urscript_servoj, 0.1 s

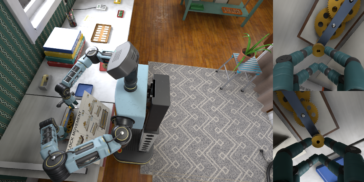R joints 81 20 -99 83 -99 77 -87, 516 -52 94, 0 -1 -100, 87 -48 1, 18, tips 18 -18 131, 19 17 131, -19 6 127, -19 -6 127. L joints 99 38 -123 95 94 -61 87, 512 185 94, 0 -1 -100, -84 -54 0, 18, tips 19 17 131, 19 -17 131, -19 -6 127, -19 6 127. Torso joints 737. Base. Camera 59 430 1166, -1 -53 -85, -99 -9 7
servoj([1.4088, 0.3537, -1.7196, 1.4457, -1.7277, 1.3434, -1.5114]) # right
rq_move(213) # right
set_thumb([0.018, -0.018, 0.131]) # right
set_index([0.019, 0.017, 0.131]) # right
set_middle([-0.019, 0.006, 0.127]) # right
set_ring([-0.019, -0.006, 0.127]) # right
servoj([1.7290, 0.6643, -2.1428, 1.6569, 1.6468, -1.0720, 1.5103]) # left
rq_move(213) # left
set_thumb([0.019, 0.017, 0.131]) # left
set_index([0.019, -0.017, 0.131]) # left
set_middle([-0.019, -0.006, 0.127]) # left
set_ring([-0.019, 0.006, 0.127]) # left
set_torso([0.737])
set_base([0.000, 0.000, 0.0000])

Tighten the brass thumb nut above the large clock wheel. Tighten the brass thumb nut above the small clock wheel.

servoj([1.3857, 0.3453, -1.6947, 1.4640, -1.7459, 1.3569, -0.8393]) # right
rq_move(247) # right
set_thumb([0.019, -0.004, 0.126]) # right
set_index([0.019, -0.003, 0.123]) # right
set_middle([-0.019, -0.002, 0.123]) # right
set_ring([-0.019, 0.002, 0.123]) # right
servoj([1.6961, 0.6585, -2.1040, 1.6039, 1.6440, -1.0898, 0.8194]) # left
rq_move(247) # left
set_thumb([0.019, 0.004, 0.126]) # left
set_index([0.019, 0.005, 0.121]) # left
set_middle([-0.019, 0.002, 0.123]) # left
set_ring([-0.019, -0.001, 0.123]) # left
